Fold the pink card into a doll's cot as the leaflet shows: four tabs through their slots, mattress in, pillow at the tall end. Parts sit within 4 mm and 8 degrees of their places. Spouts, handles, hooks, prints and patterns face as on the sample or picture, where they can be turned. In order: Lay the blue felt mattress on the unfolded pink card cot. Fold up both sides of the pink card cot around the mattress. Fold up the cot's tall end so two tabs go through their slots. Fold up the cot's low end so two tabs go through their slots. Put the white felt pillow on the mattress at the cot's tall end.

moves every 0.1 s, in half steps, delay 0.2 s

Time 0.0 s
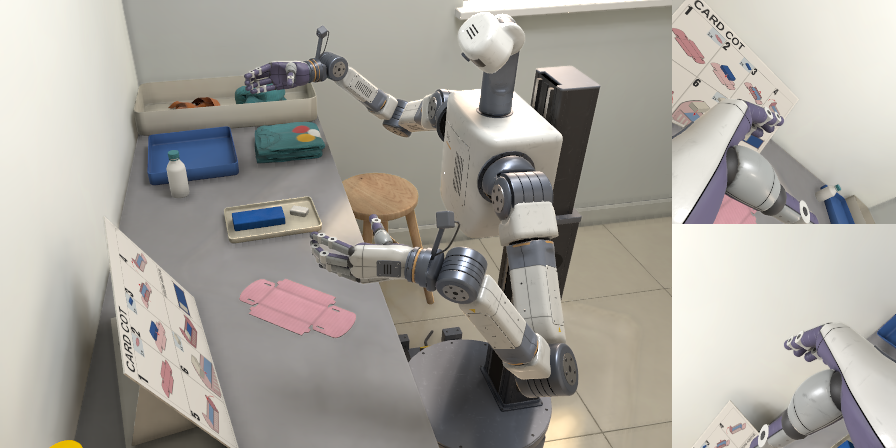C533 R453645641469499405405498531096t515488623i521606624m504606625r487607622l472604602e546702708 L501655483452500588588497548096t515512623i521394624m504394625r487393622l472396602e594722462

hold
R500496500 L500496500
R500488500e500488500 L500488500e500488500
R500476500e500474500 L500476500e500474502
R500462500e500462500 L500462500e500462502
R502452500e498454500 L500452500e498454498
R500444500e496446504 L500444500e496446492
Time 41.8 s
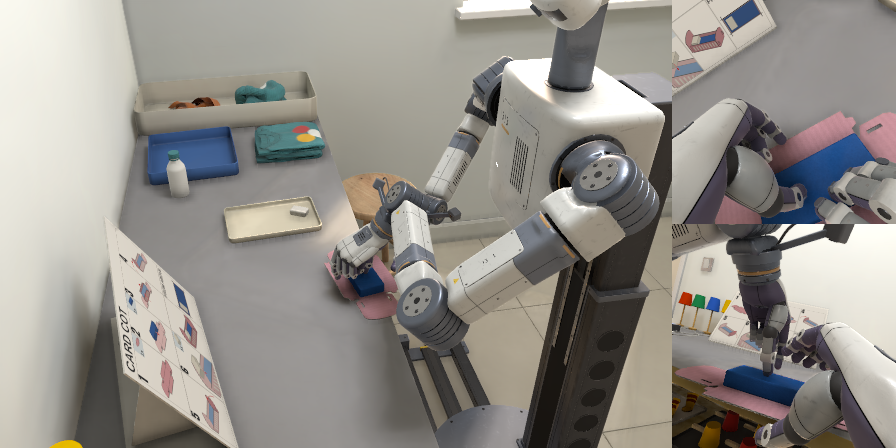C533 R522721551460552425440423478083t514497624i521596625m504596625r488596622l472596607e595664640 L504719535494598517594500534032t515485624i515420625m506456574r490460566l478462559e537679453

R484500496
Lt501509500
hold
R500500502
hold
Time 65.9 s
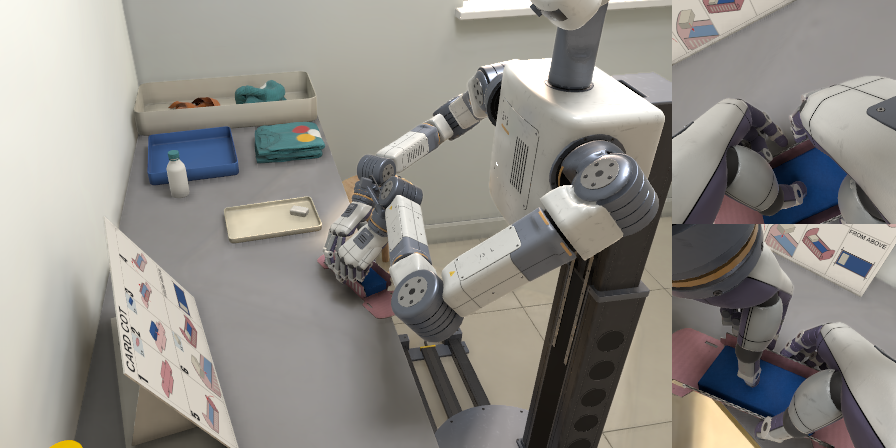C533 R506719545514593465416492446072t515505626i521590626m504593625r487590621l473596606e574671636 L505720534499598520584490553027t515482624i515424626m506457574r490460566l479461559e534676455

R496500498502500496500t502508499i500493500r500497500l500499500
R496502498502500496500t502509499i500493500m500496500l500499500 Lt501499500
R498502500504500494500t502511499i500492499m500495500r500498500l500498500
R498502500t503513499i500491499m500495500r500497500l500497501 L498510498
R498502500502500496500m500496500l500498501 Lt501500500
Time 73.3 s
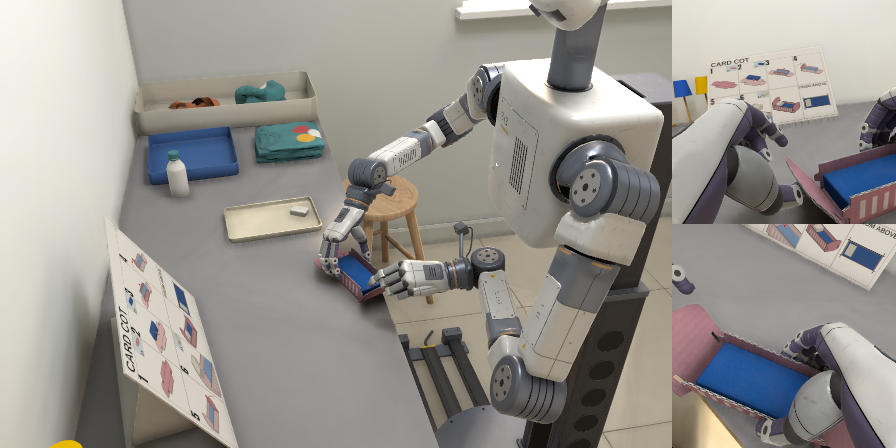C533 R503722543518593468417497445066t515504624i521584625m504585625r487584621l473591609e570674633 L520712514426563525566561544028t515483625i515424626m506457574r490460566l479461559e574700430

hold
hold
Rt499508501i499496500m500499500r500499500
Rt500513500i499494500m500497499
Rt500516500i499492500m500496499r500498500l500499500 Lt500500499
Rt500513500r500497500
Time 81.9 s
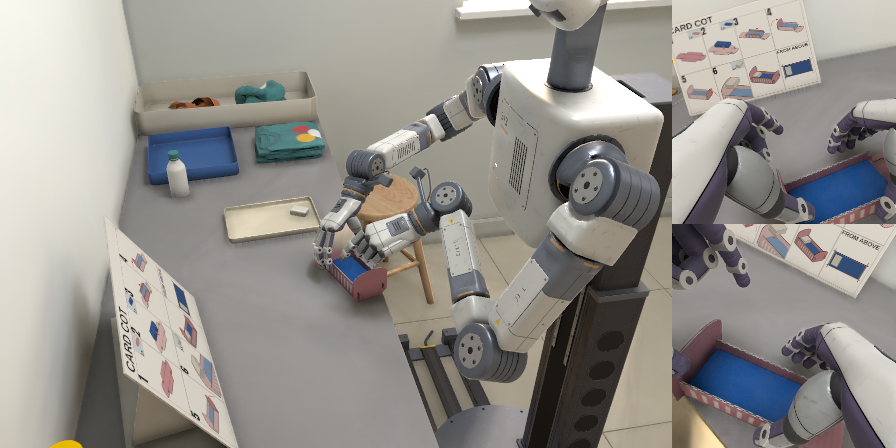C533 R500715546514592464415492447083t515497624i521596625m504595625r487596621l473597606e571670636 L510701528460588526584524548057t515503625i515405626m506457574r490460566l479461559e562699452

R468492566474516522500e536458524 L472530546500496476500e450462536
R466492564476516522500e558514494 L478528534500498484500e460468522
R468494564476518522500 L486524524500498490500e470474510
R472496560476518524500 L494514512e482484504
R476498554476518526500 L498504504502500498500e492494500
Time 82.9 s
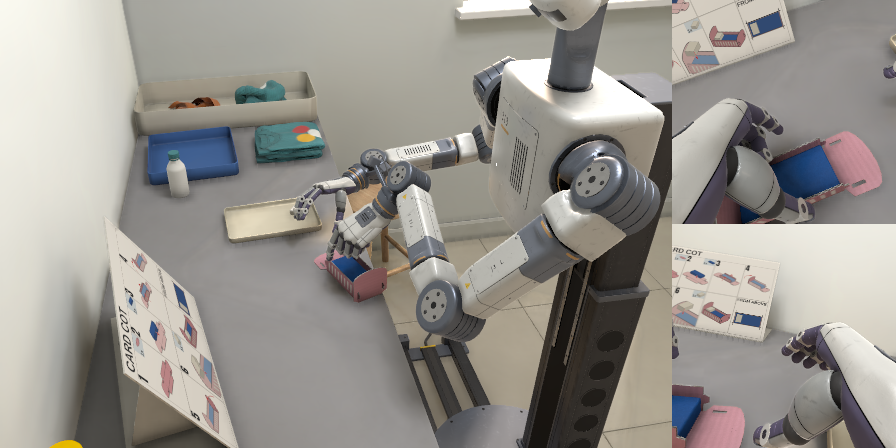C533 R485711574468568434418445483083t515497624i521596625m504595625r487596621l473597606e599684623 L502709543484595527586500552057t515503625i515405626m506457574r490460566l479461559e547688465

hold
R498500500
R498502500 L500506500
R500510498 L500518500e490492492
R500518498 L500530502498502500500e482486486
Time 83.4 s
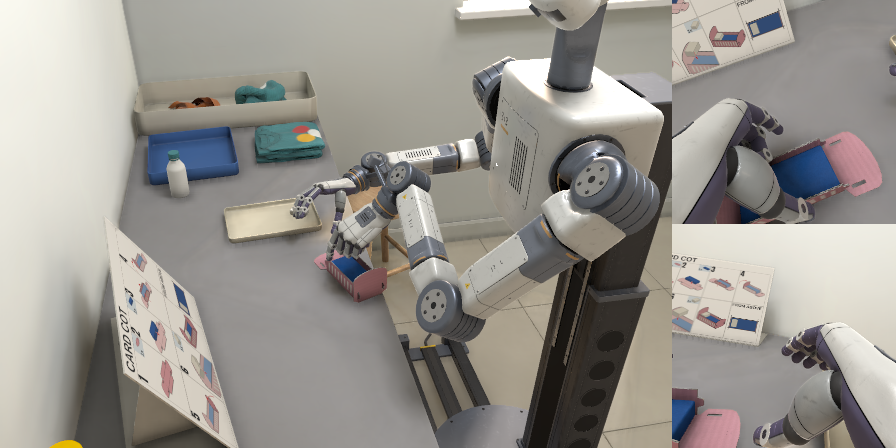C533 R484711575465565432420442487083t515497624i521596625m504595625r487596621l473597606e599686621 L502709543484595527586500552057t515503625i515405626m506457574r490460566l479461559e547688465

R500522496 L500538500e480484486
R498524496 L500538500e486490488
R500522496500500498500 L500534498e496496492
R500516498 L500524500e502502496
R500508500 L502512500
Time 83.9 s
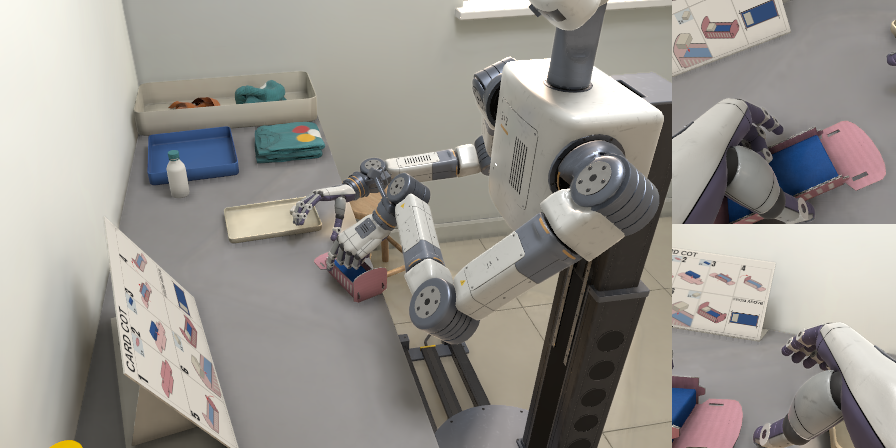C533 R484716575465565432419442487083t515497624i521596625m504595625r487596621l473597606e599688618 L502718544484595526586501551057t515503625i515405626m506457574r490460566l479461559e544686463

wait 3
Lt500498500i500503500
Lt500489500i500511500
Li500511500
Lt500491500i500504500
Lt500501500
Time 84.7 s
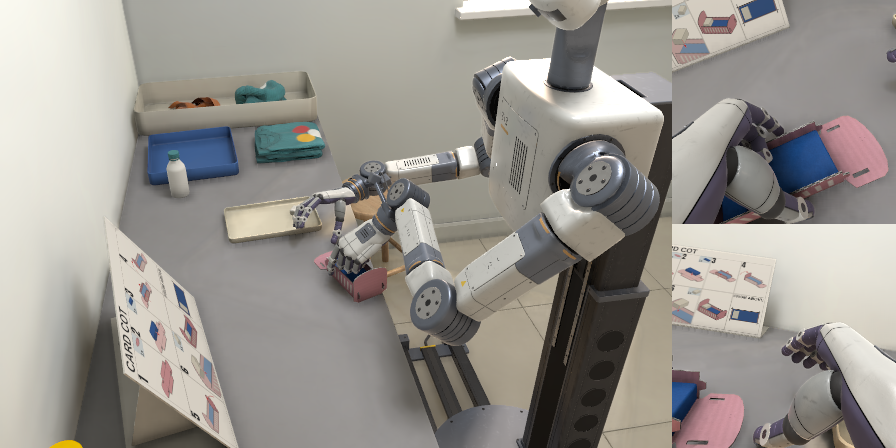C533 R484717574465565432419443487083t515497624i521596625m504595625r487596621l473597606e599689618 L502720543484595526586501551051t515499625i515410626m506457574r490460566l479461559e544686462

Lt500499500i500504500m500500499
Lt500495500i500510500m500500497r500500497l500500498
Lt500490500i500512500l501500497
Lt501489500m500500497r500500497
Lt501488499i501510499m500500497r500500497l501499497
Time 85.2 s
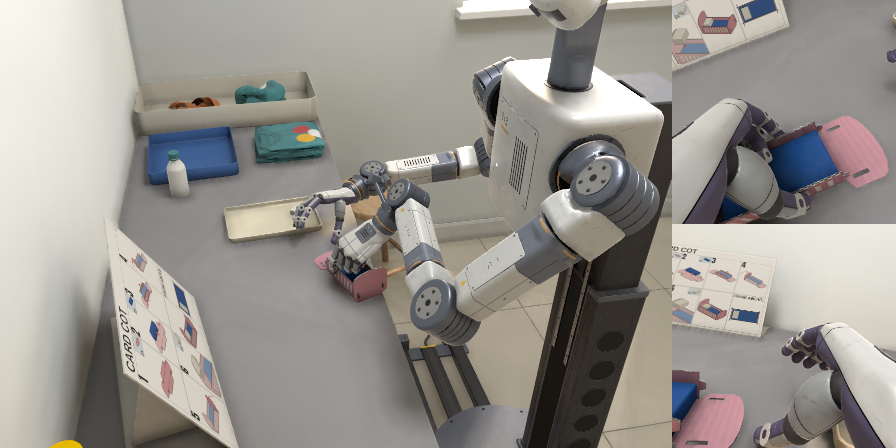C533 R484717574465565432419443487083t515497624i521596625m504595625r487596621l473597606e599689618 L502720543484595526586501551043t515494625i515416626m506457573r490460565l479461559e544686462

Lm500500497r500500497
Lt500488499i501511499m500500497r500500497l500500498
Lt500490499i501510499m500500497r500500497l500500498
Lt500492500i500508500m500500497l500500498
Lt500494500i500506500m500500497r500499498l500499498
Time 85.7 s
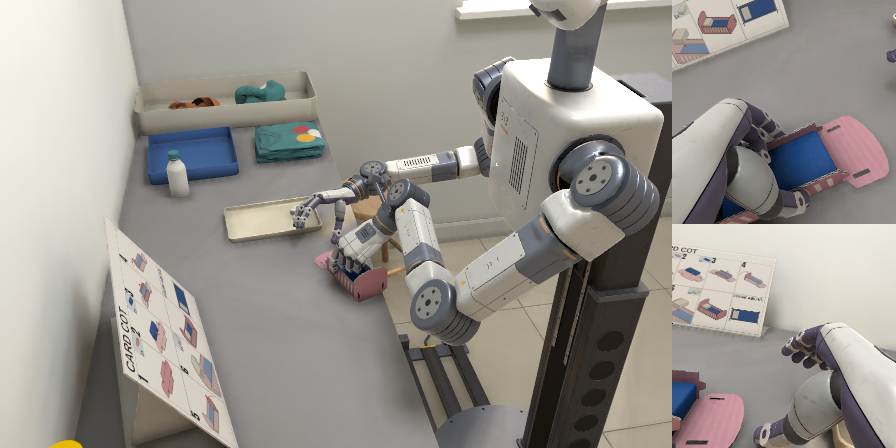C533 R484717574465565432419443487083t515497624i521596625m504595625r487596621l473597606e599689618 L502720543484595526586501551039t515491624i515418625m506456568r490460560l479460554e544686462

L498494500500502500500t500496500i500504500m500499498
L494486500500506500500m500499500r499498500l500499500
L492482498500512500500t501495500i501505500m500500501l500500501
L490484498500516498500t501494500i501506499e478480478
L488490498500520500500t501493500i501507499e468470472
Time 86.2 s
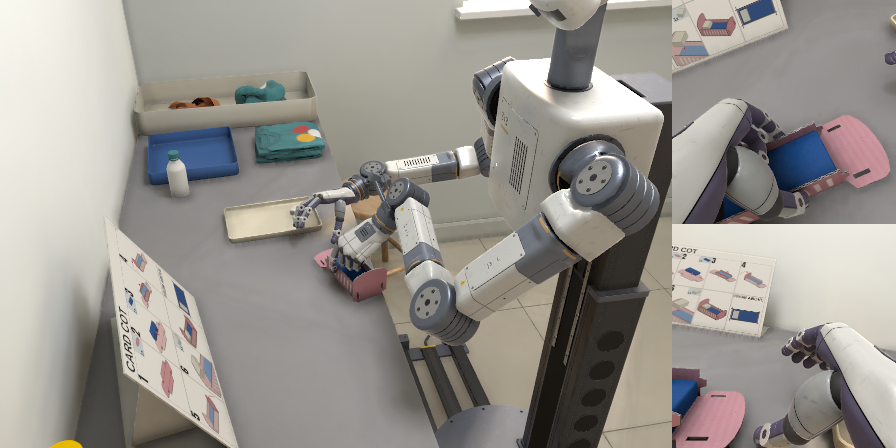C533 R484717574465565432419443487083t515497624i521596625m504595625r487596621l473597606e599689618 L502719544484595526587501549041t515492624i515417626m506456565r490459558l478459552e543685462

L488494498500520500500i500507500e470472470
L490496498500520500500t500494500i500506500e482482472
L490496498500522500500t500495500i500505500
L490496498500522500500m500500501r500500501l501500501
L488496498502520500500
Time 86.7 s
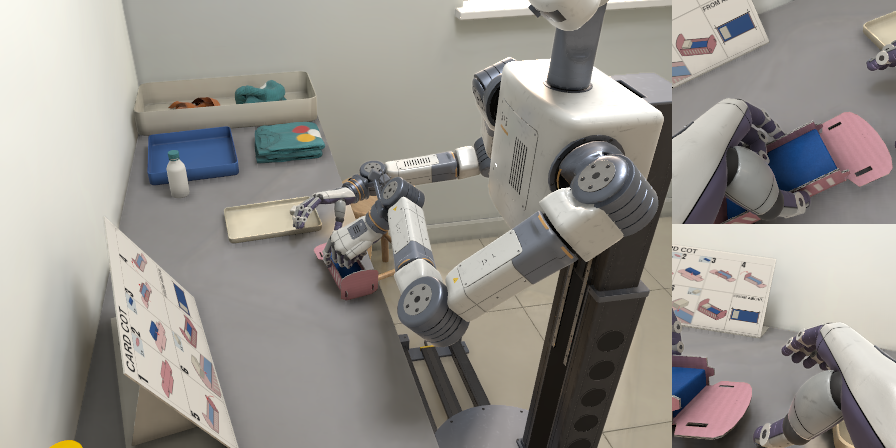C533 R484717574465565432419443487083t515497624i521596625m504595625r487596621l473597606e599689618 L499716543489595528594501534040t515492624i515417625m506456565r490458558l478459553e537680455

L490496498502518498500t500494500m500500501
L492496498500514500500
L494498498500508500500
L498500500500504500500
Li500506500
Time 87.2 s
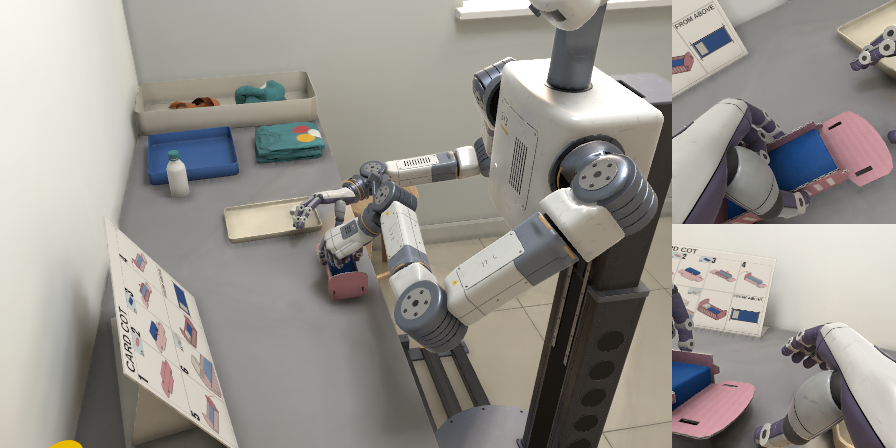C533 R484717574465565432419443487083t515497624i521596625m504595625r487596621l473597606e599689618 L497715543495595530598500518040t515492624i515417625m506456567r490458559l479459554e536677450

L500500500
hold
R500500496
R504502486500502500500 Lt500493500
R506502476 Lr500500499
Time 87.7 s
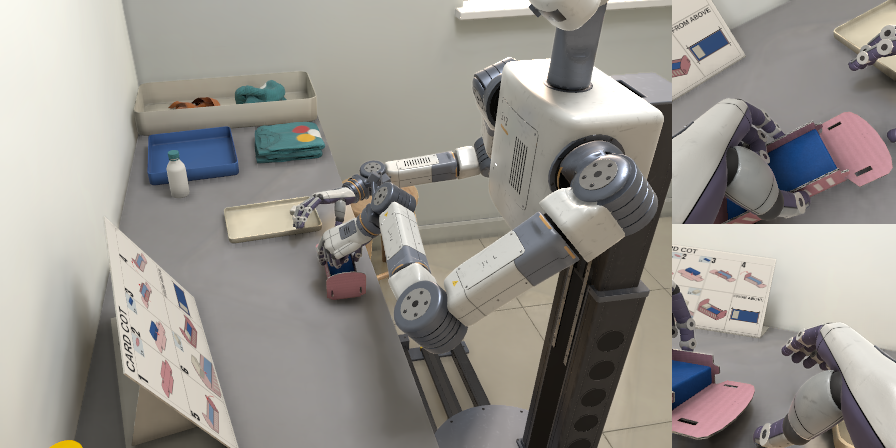C533 R484717574465565432419443487083t515497624i521596625m504595625r487596621l473597606e599689618 L497715543495595530599500516040t515492624i515417626m506456567r490458559l479459554e536677449

R508504468500502500500 Lm500500499l500500499
R506500466 L500502500i501507500
R506500472 L500512500
R504496476 L500522500t500493500
R502488482 L500526500t501492500i501508499r500500499
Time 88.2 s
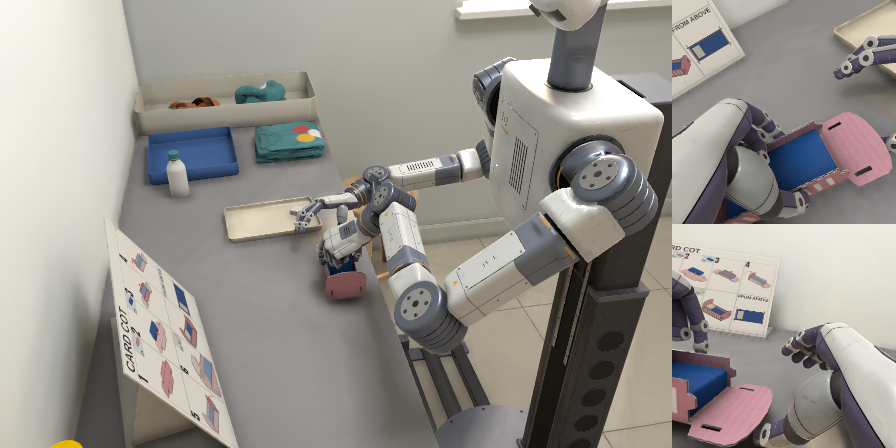C533 R485718568464565433419443488083t515497624i521596625m504595625r487596621l473597606e600690616 L497715543495595530599500516040t515492624i515417626m506456566r490458559l478459553e536677449

R502478482 L500520500m500499499
R504474484t501501500 L502512500l500499499
R504478486 Lt501494500i500507500
R502488492t502501501e498488514 L500502500i500506500l501500500
Re498494508 Lt501495500i500505500m500501501r500500501
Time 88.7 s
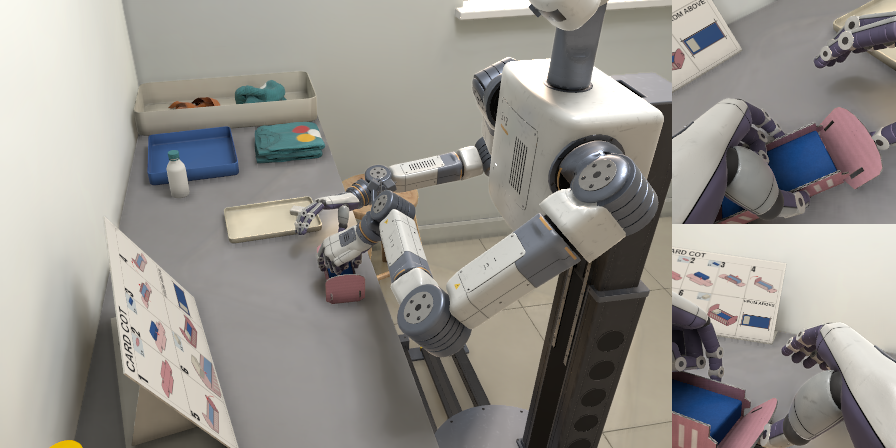C533 R486715564465565433419443488083t514497624i521596625m504595625r487596621l473597606e600688619 L497720543495595530599500516040t515492624i516418625m506455565r490458558l478459553e537679449

Lm500501502l501501501
Rt501501500 Lr500500501l500500501
Lr500500501l500500501
R500498498
R502496496
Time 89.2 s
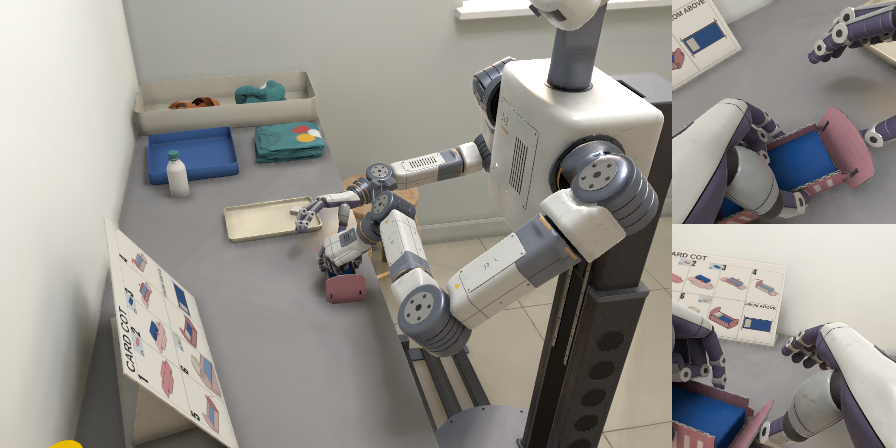C533 R486712562464565433419443488083t515498625i521596625m504595625r487596621l473597606e600687620 L497720543495595530599500516040t515492624i515417625m506456566r490458559l479459553e537679449

R502494494
R502494492
R502494492
R502494490
R500494490
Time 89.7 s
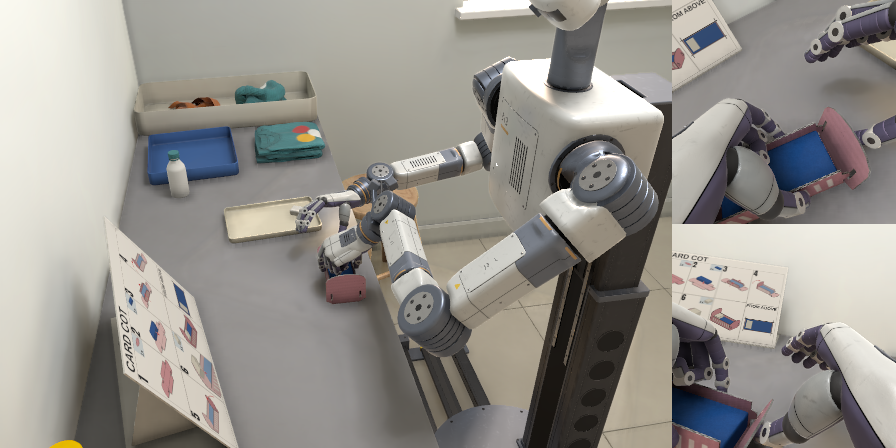C533 R486711561464565433419443488082t515498625i521596625m504595625r487596621l473597606e599686621 L497720543495595530599500516040t515492624i515417625m506456567r490458559l478459554e537679449

R500494490
R502496490t501500500
R502496488
R502498488
R502498488
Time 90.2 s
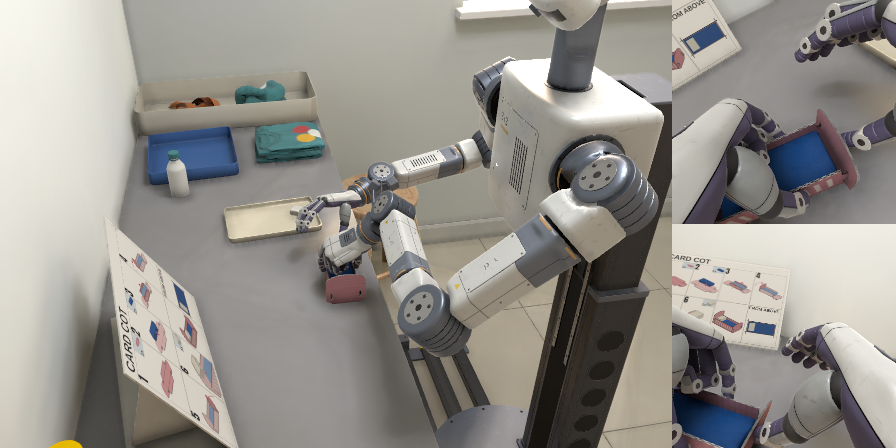C533 R487710559464565433419443488082t515498625i521596625m504595625r487596621l473597606e599685623 L497720543495595530599500516040t515492624i515417625m506456567r490458559l478459554e537679449

R502498490
R500500492
R500500498
R498498504t503500500
R498498510
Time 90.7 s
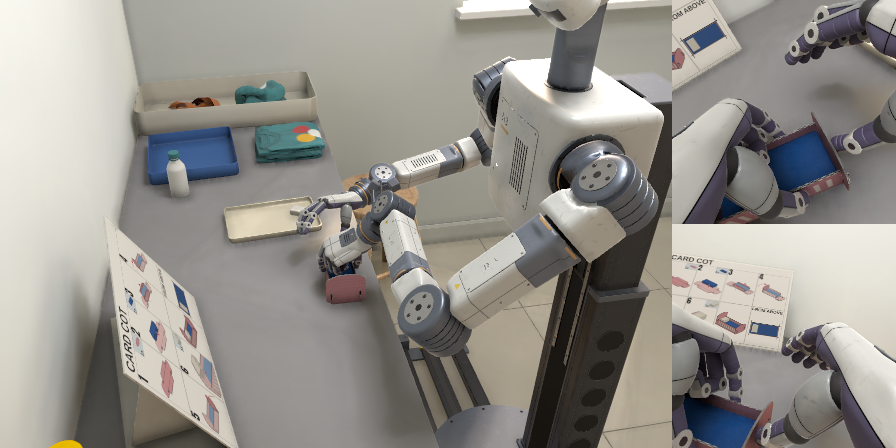C533 R487710556464565433419443488083t513498624i521596625m504595625r487596621l473597606e598684624 L497720543495595530599500516040t515492624i515417625m506456567r490458559l478459554e537679449

R498498512
R498498512t500501500
R498496512t499500500
R498496512
R498498508
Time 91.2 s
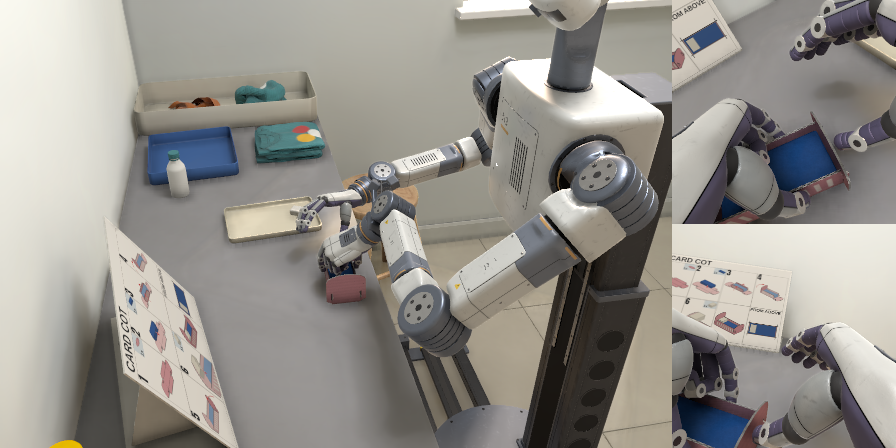C533 R487709558464565433419443488083t516498624i521596625m504595625r487596621l473597606e598684624 L497720543495595530599500516040t515492624i515417625m506456567r490458559l478459554e537679449

hold
R500500502
hold
hold
hold
Rt500499500i499502500m500493499r501498500
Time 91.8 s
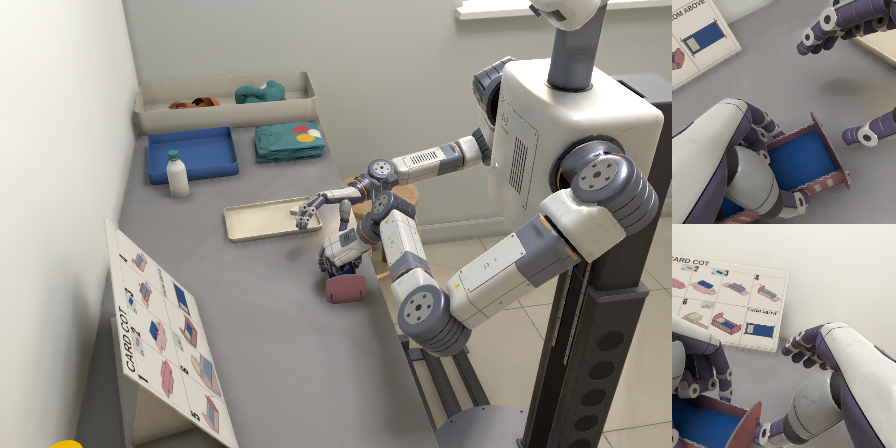C533 R487708560464565433419443488083t515498624i521596625m504595625r487596621l473597606e599684624 L497720543495595530599500516040t515492624i515417625m506456567r490458559l478459554e537679449

Rt499496500i497505500m501470490r501478497l501490503
Rt500493499i496508499m501457472r501452478l503467501
Rt500492499i496507499m502461459r502452458l507445479
Ri497504499m503480466r503472456l505456456
Rr502492469l503481456
Rm500498493
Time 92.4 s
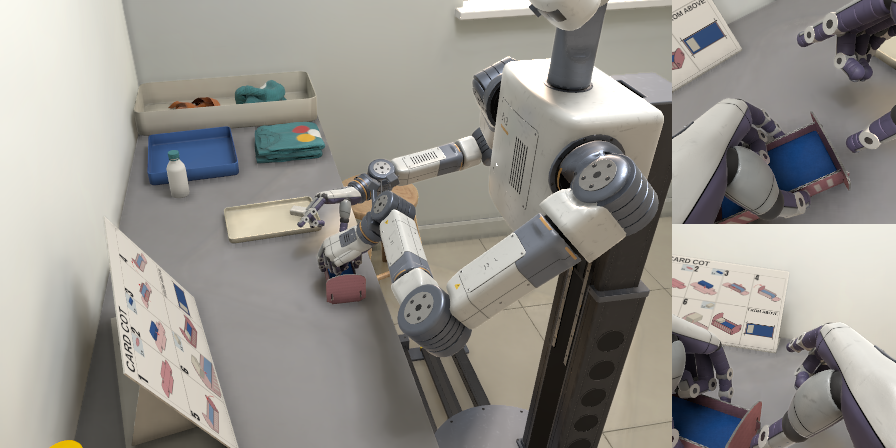C533 R487708560464565433419443488072t515489623i516605624m506547589r489543588l477546596e599684624 L497720543495595530599500516040t515492624i515417625m506456567r490458559l478459554e537679449

Rm500499495l501501495
Rm500500496r500500498l501500497
Rl501500498
Rm500500499
Rt500506501i500494501 Li500505500
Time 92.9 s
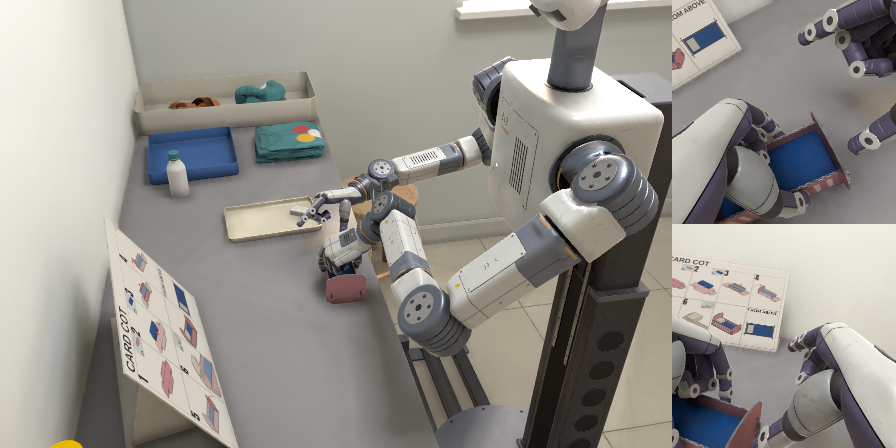C533 R487708560464565433419443488072t515488623i515606624m506544575r490540567l479539561e599684624 L497720543495595530599500516040t515492624i515417625m506456567r490458559l478459554e537679449

R498492506t500516501i500482502 Lt500498500i500502500
R496484516t500515501i500483501 Lt500501500i500499500
R492480538498506492500t500512500i500487500e494462536 Lt500503500i500497500
R488484562498512484500t500512500i500488500e488436558 L500500500t500505500i500495500
R486490576496518478500t500513500i500487500e482416570 L500488500t500510500i500488500m500500503r500500502l500500502
R484496580496522474500t500512500i500493500e474404572 L500474502t500507500i500490500m500500505r500500503l500501504e488486500
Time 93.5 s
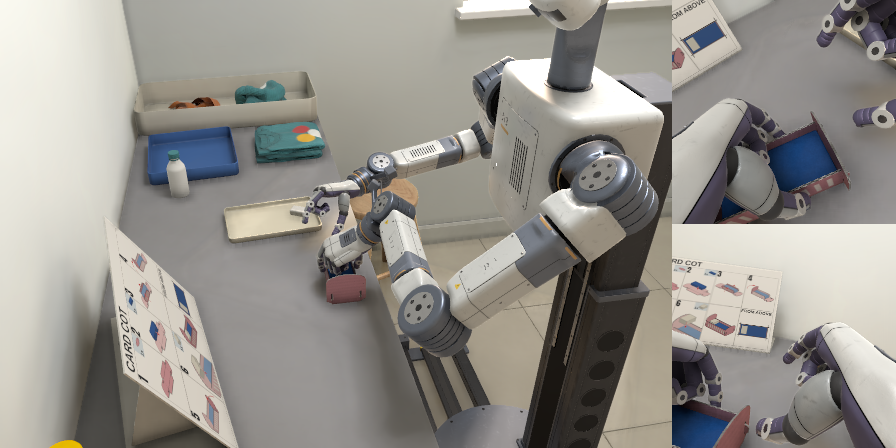C533 R486705565465566433417446490043t515506624i515585625m506544574r490540566l479539560e598680627 L497720543495595530599500516044t515494624i515415625m506456567r490458559l478459554e537679449

R482498580496522472500t500508500i500495500e466394568 L500454500i500495500m500500505r500500503
R482498582496522474500t500502500e460388560 L500440496m500500504l501501503
R482500582496522474500t500502500e458390548 L498436476502496502500r500500502l501501502
R482502582496524472500t500503499i500495499m500500499r500500499l500500499 L498442450506490504500
R482502582496524472500t500501500i500499500m501500500 L498458418510484506500m500500501r500500502l500500501
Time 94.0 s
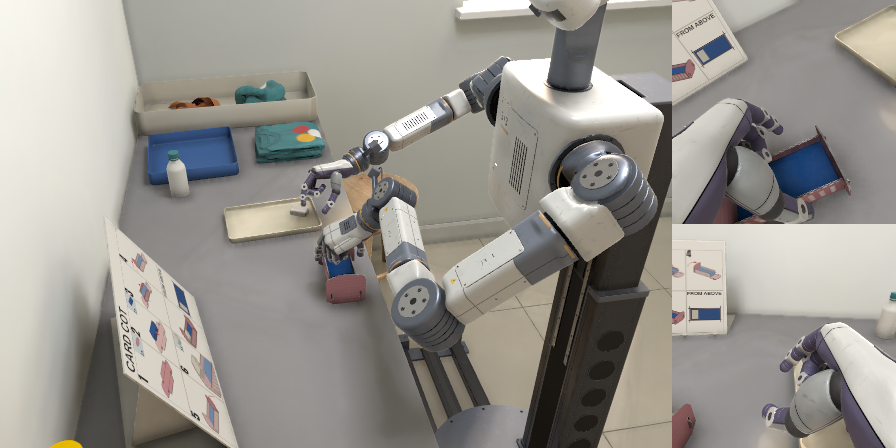C533 R482704586468570437406466509024t515519625i515574625m506544574r490540566l479539560e592656644 L497710542495595531599500516056t515502624i515405626m506456573r490458563l478461558e534676449

R482504580496522474500m500500501 L497474398512482508500r500501501e525504408
R482508576496520474500m500500501r500500501 L497484390512480508500r500501501e535504400
R484512572498518476500e480470504 L497486394512480508500r500501501e541502404
R484520570498516480500e498506500 L497486396514480508500e547498406
R484528574498516484500e508534496 L497486392514478508500e553494404
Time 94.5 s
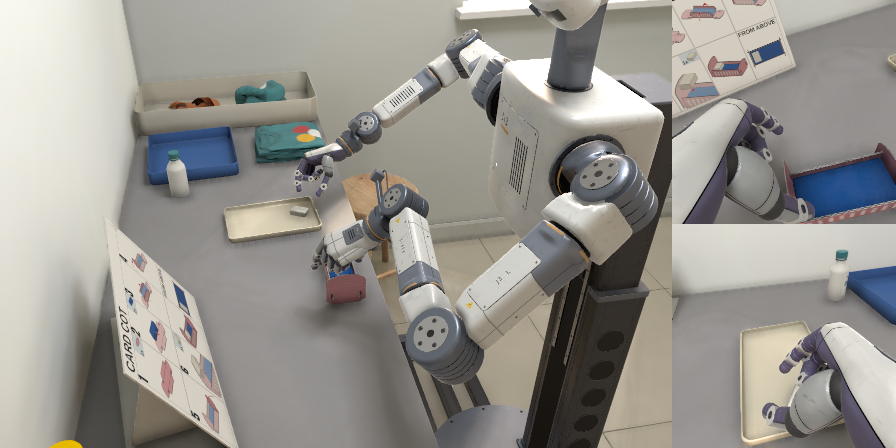C533 R477705607474575439405489528023t515520624i515573625m506543575r490540566l479539559e582633651 L496701519484591538595504531056t515502624i515405626m506456574r490459565l478461559e538675430

R490530558498510488500e508542494 L497486390512478508500e561490406
R494528538500506494500e504534494 L497486386512478508500e567484408
R496518520 L497484386514478508500e571478410
R498508508 L497486388514478508500e575472416
R500502502500500498500 L497486388514480508500e580466422
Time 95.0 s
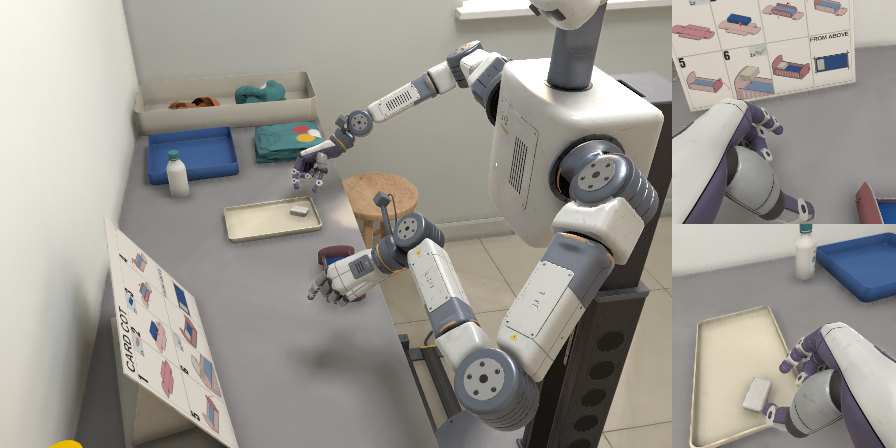C533 R475712621476576440407500537023t515520625i515573625m506543575r490540566l479539559e583640650 L495697491470585544587506549056t515502624i515405626m506456574r490460566l478461559e553673406

R500500500 L497486388512480508500e582460426
L497486390514478510500e580454434
L495484390514478510500
L497486390514478508500
L497484388512478508500
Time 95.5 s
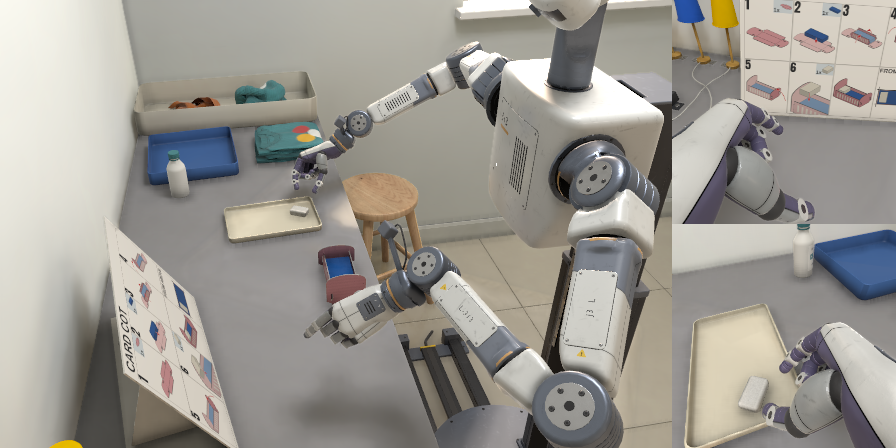C533 R475712621477577440407500537023t515520625i515573625m506543575r490540566l479539559e582641650 L493693462455576547576505565056t515502624i515405626m506456574r490460566l478461559e573663385

L497486392512480508500
L497486396512480508500
L500490416510482506500
L498492440508488504500
L498496468504494504500
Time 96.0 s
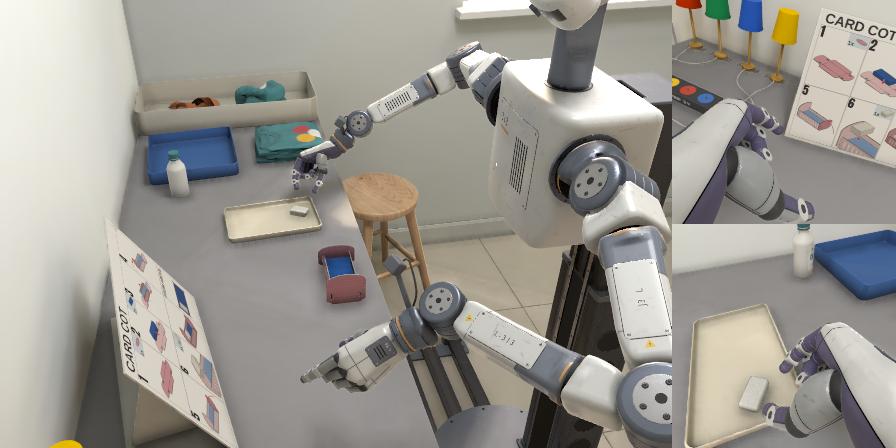C533 R475712621477577440407500537023t515520625i515573625m506543575r490540566l479539559e582641650 L492689434441567545562501578056t515502624i515405626m506456574r490460566l478461559e593649375

hold
hold
R498500498 L500500500
R496504492
R492510484500498500500
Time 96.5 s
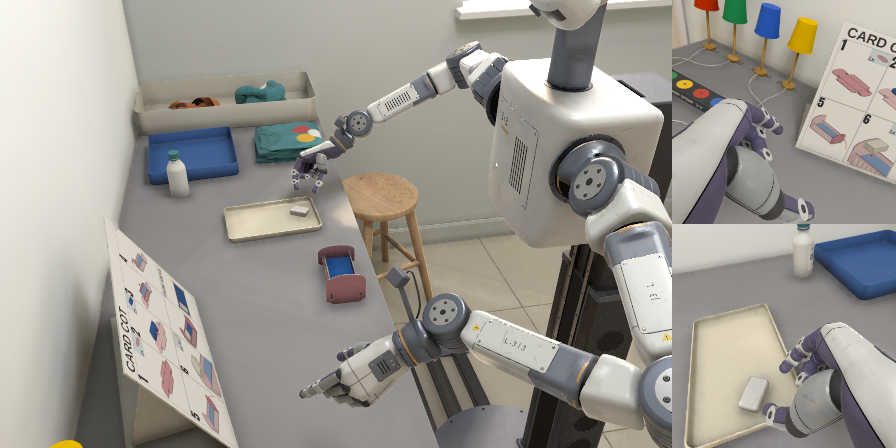C533 R475712621477577440407500537023t515520625i515573625m506543575r490540566l479539559e582640650 L492688428438564545559501581056t515502624i515405626m506456574r490460566l478461559e597645373

R486518472500496502500
R480522464500494502500
R480524466
R484526474500496500500
R492524486
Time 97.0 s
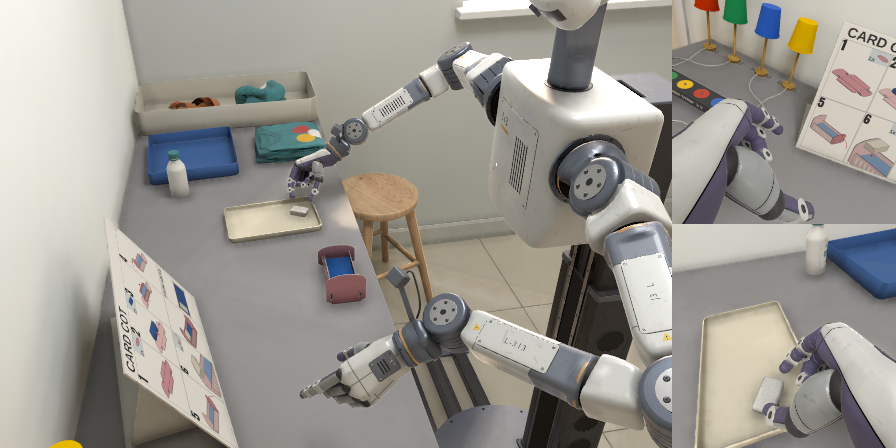C533 R471716615478576439406500534023t515520625i515573625m506543575r490540566l479539559e577641649 L492688428438564545559501581056t515502624i515405626m506456574r490460566l478461559e597645373

R498520494
R502512500
hold
hold
hold
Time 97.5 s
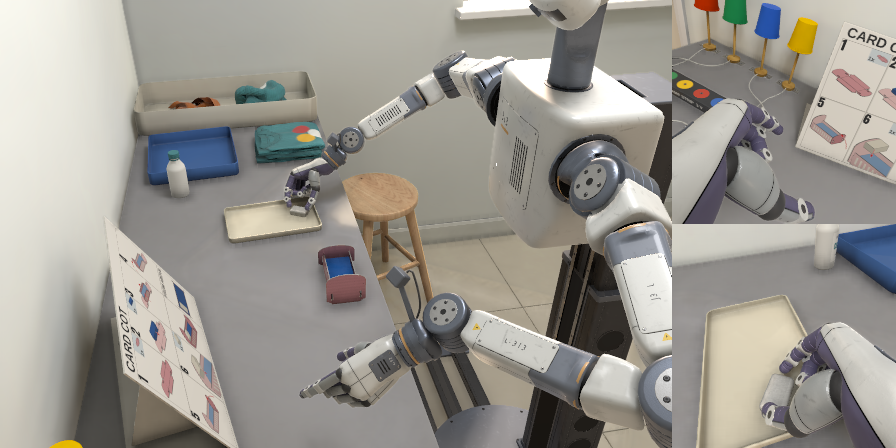C533 R470721612479576439406500533023t516520624i515573625m506543575r490540566l479539559e574646648 L492688428438564545559501581056t515502624i515405626m506456574r490460566l478461559e597645373

Rt499505500i500495500
R500500500
Rt499505500i500495500
Rt499503499r500500499
Rt499506499i500494499m500500497r500500498l500501499
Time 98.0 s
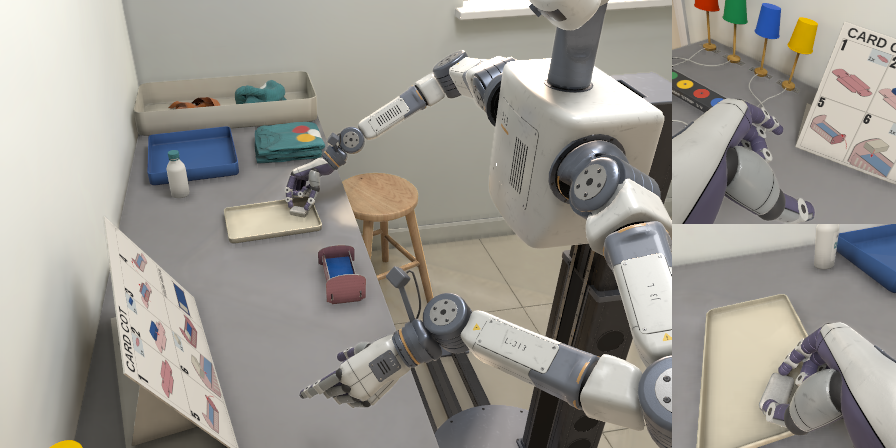C533 R470721612479576439406500533017t516524625i516569625m506543575r490540566l479539559e574646648 L492688428438564545559501581056t515502624i515405626m506456574r490460566l478461559e597645373

Rt499507498i500493498r500500497l500500497
Ri500494499m500500497r500500497l501500497
Ri501494498m500500497r500500497l501500498
Rm500500497r500500497l500501498
Rt500507499m500500497r500500497l500500498
